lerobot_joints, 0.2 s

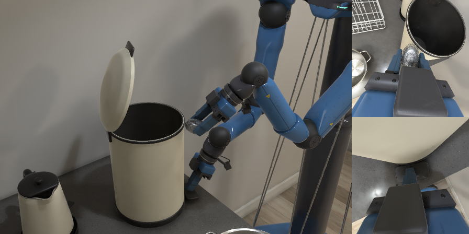R joints -18 7 92 -18 -76 39, 562 -124 32, 46 -16 -88, -33 -94 0, 0. L joints -20 33 112 10 -101 0, 624 -22 369, 59 -40 -70, -47 -88 10, 45. Torso joints 819. Camera 1272 720 968, -53 -69 -50, -79 61 -1
{"right_j1.pos": -18.4, "right_j2.pos": 7.4, "right_j3.pos": 91.6, "right_j4.pos": -17.5, "right_j5.pos": -76.0, "right_j6.pos": 38.6, "right_grip.pos": 0, "left_j1.pos": -19.7, "left_j2.pos": 33.2, "left_j3.pos": 111.9, "left_j4.pos": 10.5, "left_j5.pos": -100.9, "left_j6.pos": 0.0, "left_grip.pos": 48, "t1.pos": 818.8}

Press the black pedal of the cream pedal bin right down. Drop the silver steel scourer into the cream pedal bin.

{"right_j1.pos": -18.1, "right_j2.pos": 7.6, "right_j3.pos": 89.7, "right_j4.pos": -17.0, "right_j5.pos": -75.2, "right_j6.pos": 38.7, "right_grip.pos": 0, "left_j1.pos": -24.3, "left_j2.pos": 37.7, "left_j3.pos": 106.8, "left_j4.pos": 6.8, "left_j5.pos": -97.6, "left_j6.pos": 0.4, "left_grip.pos": 44, "t1.pos": 818.0}
